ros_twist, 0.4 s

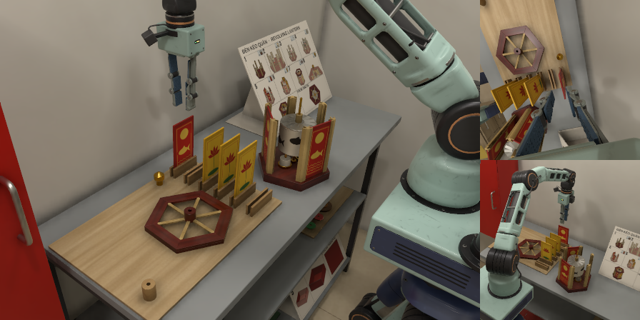R 635 66 1048, -1 0 -100, 100 6 -1, 30. Base. Camera -48 745 1501, 50 -67 -55, -79 -61 4

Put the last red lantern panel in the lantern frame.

twist: {linear: {x: 0.008, y: 0.005, z: -0.026}, angular: {x: 0.00, y: 0.00, z: -0.03}}
gripper: {position: 0.030}
cmd_vel: {linear: {x: 0.000, y: 0.000}, angular: {z: 0.000}}
